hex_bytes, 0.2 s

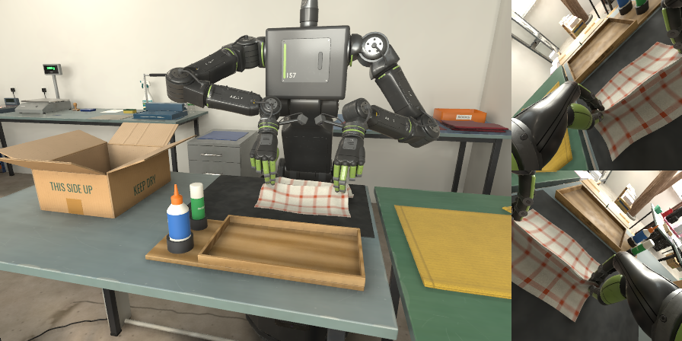R 39 323 910, 0 100 2, -19 2 -98, 0, tips 17 36 124, 24 49 125, 8 48 125, -10 43 56, -22 42 51. L 236 322 848, 0 100 0, 38 0 92, 1, tips 15 -43 124, 24 -55 126, 7 -63 124, -10 -43 56, -22 -42 51. Base. Camera 373, 0 31 95, 100 1 0

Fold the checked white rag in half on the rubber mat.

7FF83A7D27F3802800FFF8008008008008008008008008008008008008008008007F67CF7D5800800800FFD800800800800800800800800800800800800800800800800800800
